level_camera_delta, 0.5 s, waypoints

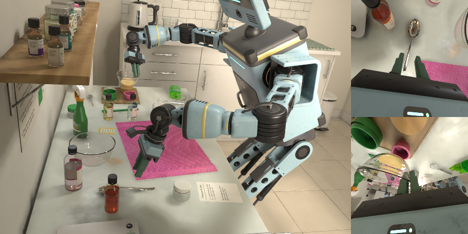R -149 582 1703, 21 78 -59, 69 30 65, 6. L -57 632 904, -33 94 -8, -26 -1 97, 30. Base. Camera 714, 5 43 90, 99 -10 0

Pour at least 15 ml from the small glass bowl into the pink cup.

R500499499499500501494 L500500500 B500500500
